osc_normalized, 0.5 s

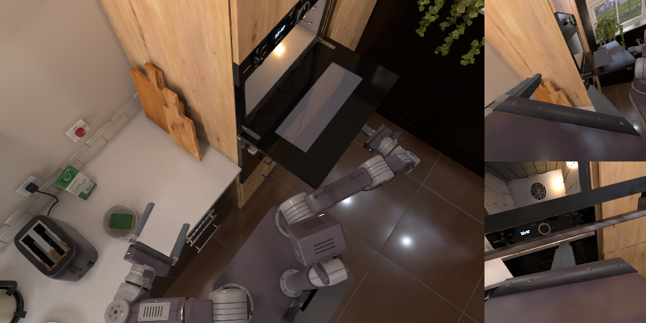R 103 -668 267, 99 -15 -8, -15 -99 0, 0. L 334 103 595, 33 -93 -18, -77 -16 -62, 110. Camera 41 129 1554, 23 -28 -93, -79 -61 -1

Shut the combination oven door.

[0.160, -0.028, 0.404, 0.000, 0.019, -0.001, 0.99, -0.008, -0.002, 0.002, 0.000, 0.000, 0.000, -1.00]
